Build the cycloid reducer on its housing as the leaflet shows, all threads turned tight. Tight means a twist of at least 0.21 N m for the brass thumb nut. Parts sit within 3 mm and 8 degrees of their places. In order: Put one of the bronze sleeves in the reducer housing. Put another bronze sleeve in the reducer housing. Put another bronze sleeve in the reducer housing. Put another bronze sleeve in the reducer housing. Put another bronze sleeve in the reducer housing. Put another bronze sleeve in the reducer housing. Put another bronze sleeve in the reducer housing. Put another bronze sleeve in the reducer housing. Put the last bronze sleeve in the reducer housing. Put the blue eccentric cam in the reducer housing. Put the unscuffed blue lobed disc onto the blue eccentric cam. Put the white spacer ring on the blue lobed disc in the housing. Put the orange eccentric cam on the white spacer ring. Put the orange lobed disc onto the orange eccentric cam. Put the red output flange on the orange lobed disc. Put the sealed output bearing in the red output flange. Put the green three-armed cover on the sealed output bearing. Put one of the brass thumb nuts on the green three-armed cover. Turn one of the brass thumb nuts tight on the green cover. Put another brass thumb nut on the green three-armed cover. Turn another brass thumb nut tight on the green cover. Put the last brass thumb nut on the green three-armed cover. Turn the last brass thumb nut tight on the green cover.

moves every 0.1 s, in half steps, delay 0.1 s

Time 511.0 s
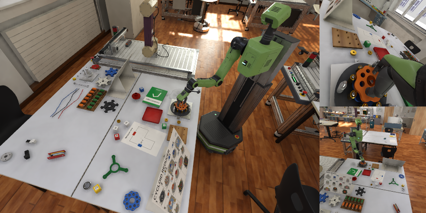C548 R555751482501600500414501449028t515517624i515576626m506545563r490543556e637719531

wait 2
R500502500t501508499i501493499
Rt500499500i500499500
R500496500t500498500i500502500
R500486500t500499500i500501500
R495476504500502500500
R489472512500506500500
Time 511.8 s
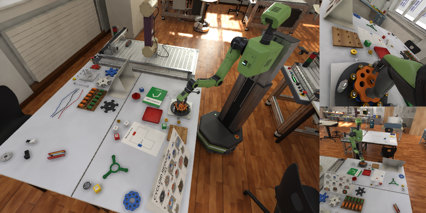C548 R555751482501600500414501449031t515515624i515577626m506545563r490543556e637719531

R476472529500512500500m500499503r500499503
R457470551500522500500t500501500m500498507r500498506
R441468567500530500500m500498507r500498508
R437468573500534500500m500499507
R435470577500534500500m500500505r500500504
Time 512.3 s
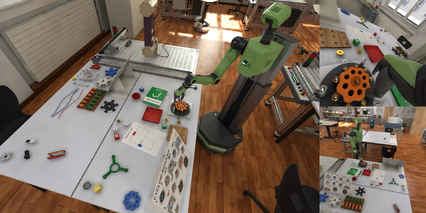C548 R547744491501600500407501462029t515516624i515577626m506543569r490541561e630717536

R434472578502534501500r500500503
R441476571501532503500
R451480559499526502500m500500501
R468486541500518500500
hold
